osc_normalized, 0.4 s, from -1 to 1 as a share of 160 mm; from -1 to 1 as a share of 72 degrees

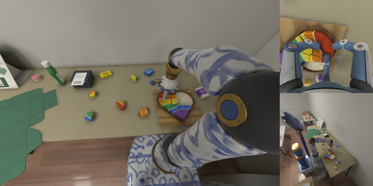R 362 -24 36, 2 1 -100, 92 -39 1, 35, tips 0 -27 132, 22 12 132, -21 12 133. Base. Camera 13 147 535, 59 -4 -81, -6 -100 0

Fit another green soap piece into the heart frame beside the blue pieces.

[0.000, 0.000, 0.031, 0.000, 0.000, 0.000, 0.43, 0.000, 0.000, 0.000, 0.006, 0.006, 0.000, -0.009, 0.008, 0.000, 0.000, 0.000, 0.000]
